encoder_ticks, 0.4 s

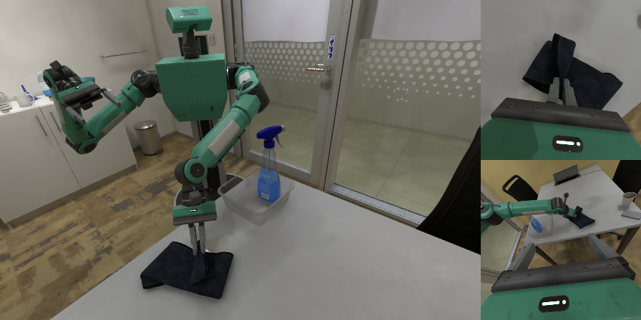R joints 44 45 -4 120 -93 82 5, 561 -246 1101, 53 73 -43, 75 -64 -16, 110. L joints 92 3 -117 44 -99 49 57, 886 55 806, 57 4 -82, 7 -100 0, 8. Torso joints 520. Camera 1304 172 1322, -86 2 -51, 6 100 -6
2553,2558,2005,3419,989,2981,2107,110,3093,2080,716,2554,920,2609,2698,8,520

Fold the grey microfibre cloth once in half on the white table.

2553,2558,2006,3420,990,2982,2108,110,3174,2099,744,2588,944,2683,2691,8,520
